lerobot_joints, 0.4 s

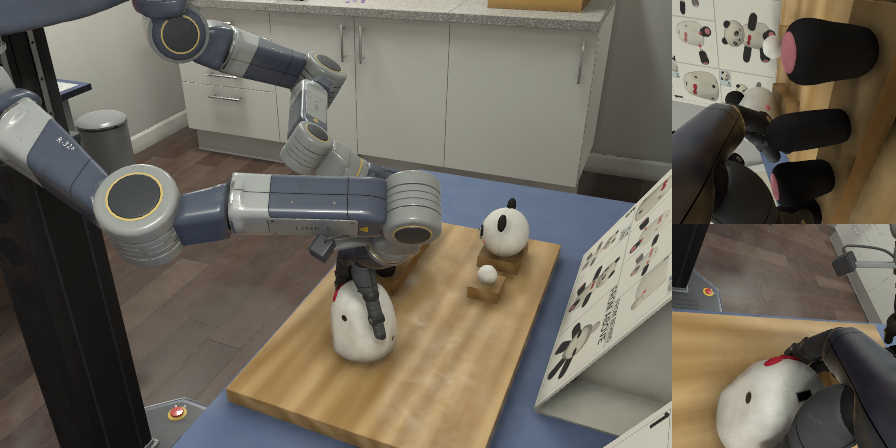R joints 1 73 -63 28 93 -103 -113, 539 -30 99, 0 0 -100, -76 64 0, 96, tips 15 -12 123, 21 106 124, 4 106 125, -13 107 122, -28 104 102. L joints 48 61 -105 105 3 -90 38, 508 254 89, 15 69 -71, -98 21 0, 53, tips 15 -13 124, 24 -81 125, 6 -81 125, -10 -40 66, -22 -39 59. Torso joints 586. Base. Camera 861 -716 654, -40 78 -48, 90 44 -4
{"right_j1.pos": 0.6, "right_j2.pos": 73.5, "right_j3.pos": -63.0, "right_j4.pos": 27.8, "right_j5.pos": 92.5, "right_j6.pos": -102.7, "right_j7.pos": -112.9, "right_grip.pos": 100, "right_thumb_x.pos": 15.0, "right_thumb_y.pos": -12.0, "right_thumb_z.pos": 123.1, "right_index_x.pos": 21.1, "right_index_y.pos": 105.7, "right_index_z.pos": 124.2, "right_middle_x.pos": 4.0, "right_middle_y.pos": 106.3, "right_middle_z.pos": 125.3, "right_ring_x.pos": -12.5, "right_ring_y.pos": 106.7, "right_ring_z.pos": 121.6, "right_little_x.pos": -28.1, "right_little_y.pos": 104.4, "right_little_z.pos": 102.2, "left_j1.pos": 47.7, "left_j2.pos": 61.5, "left_j3.pos": -105.3, "left_j4.pos": 105.2, "left_j5.pos": 2.9, "left_j6.pos": -90.1, "left_j7.pos": 37.9, "left_grip.pos": 55, "left_thumb_x.pos": 15.0, "left_thumb_y.pos": -13.0, "left_thumb_z.pos": 124.5, "left_index_x.pos": 23.8, "left_index_y.pos": -80.7, "left_index_z.pos": 125.4, "left_middle_x.pos": 6.2, "left_middle_y.pos": -80.8, "left_middle_z.pos": 125.4, "left_ring_x.pos": -9.7, "left_ring_y.pos": -40.3, "left_ring_z.pos": 66.5, "left_little_x.pos": -21.5, "left_little_y.pos": -39.0, "left_little_z.pos": 59.3, "t1.pos": 585.5, "forward.pos": 0.0, "left.pos": 0.0, "turn_left.pos": 0.0}

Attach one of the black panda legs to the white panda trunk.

{"right_j1.pos": 0.7, "right_j2.pos": 73.4, "right_j3.pos": -63.0, "right_j4.pos": 28.0, "right_j5.pos": 92.5, "right_j6.pos": -102.6, "right_j7.pos": -112.9, "right_grip.pos": 100, "right_thumb_x.pos": 14.9, "right_thumb_y.pos": -11.0, "right_thumb_z.pos": 124.1, "right_index_x.pos": 21.1, "right_index_y.pos": 104.6, "right_index_z.pos": 125.2, "right_middle_x.pos": 4.0, "right_middle_y.pos": 104.3, "right_middle_z.pos": 125.3, "right_ring_x.pos": -12.5, "right_ring_y.pos": 104.7, "right_ring_z.pos": 121.6, "right_little_x.pos": -28.1, "right_little_y.pos": 103.4, "right_little_z.pos": 103.2, "left_j1.pos": 47.6, "left_j2.pos": 61.5, "left_j3.pos": -105.2, "left_j4.pos": 105.2, "left_j5.pos": 2.9, "left_j6.pos": -90.0, "left_j7.pos": 37.9, "left_grip.pos": 52, "left_thumb_x.pos": 15.0, "left_thumb_y.pos": -15.0, "left_thumb_z.pos": 124.5, "left_index_x.pos": 23.8, "left_index_y.pos": -78.7, "left_index_z.pos": 125.4, "left_middle_x.pos": 6.2, "left_middle_y.pos": -78.8, "left_middle_z.pos": 125.4, "left_ring_x.pos": -9.5, "left_ring_y.pos": -40.3, "left_ring_z.pos": 65.8, "left_little_x.pos": -20.8, "left_little_y.pos": -38.6, "left_little_z.pos": 59.5, "t1.pos": 585.5, "forward.pos": 0.0, "left.pos": -0.1, "turn_left.pos": 0.0}
